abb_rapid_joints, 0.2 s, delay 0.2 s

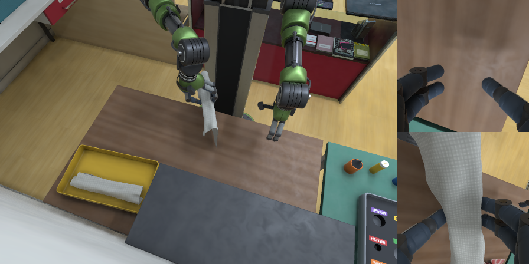R joints -42 -21 118 -13 -101 -73, 250 -25 186, -17 41 -90, -35 83 45, 36, tips 0 -26 145, 12 26 147, -12 27 147. L joints 8 -27 109 -3 -105 -8, 270 247 102, 28 0 -96, -96 0 -28, 45, tips 0 32 146, 12 -31 147, -12 -30 147. Torso joints 833. Base. Camera 763 120 902, -45 -16 -88, -29 96 -2
T_ROB_R: MoveAbsJ [-41.6,-21.1,118.3,-13.1,-101.3,-73.3], vmax, fine, tool0;
T_ROB_R: g_MoveTo 35.6;
T_ROB_R: Set_thumb [0.0,-26.0,145.3];
T_ROB_R: Set_index [11.5,26.5,146.9];
T_ROB_R: Set_middle [-11.5,26.9,147.3];
T_ROB_L: MoveAbsJ [7.6,-26.9,108.6,-3.1,-105.5,-8.0], vmax, fine, tool0;
T_ROB_L: g_MoveTo 44.9;
T_ROB_L: Set_thumb [0.0,31.7,145.8];
T_ROB_L: Set_index [11.5,-30.6,146.7];
T_ROB_L: Set_middle [-11.5,-30.0,147.0];
Set_torso [832.8];
Set_base [0.0,0.0,0.0];

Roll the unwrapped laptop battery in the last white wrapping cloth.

T_ROB_R: MoveAbsJ [-42.2,-23.4,119.9,-10.6,-102.7,-59.9], vmax, fine, tool0;
T_ROB_R: g_MoveTo 20.9;
T_ROB_R: Set_thumb [0.0,-8.8,139.9];
T_ROB_R: Set_index [11.5,11.6,143.1];
T_ROB_R: Set_middle [-11.5,12.0,143.4];
T_ROB_L: Set_thumb [0.0,31.1,145.8];
T_ROB_L: Set_index [11.5,-30.9,146.7];
T_ROB_L: Set_middle [-11.5,-30.1,147.0];
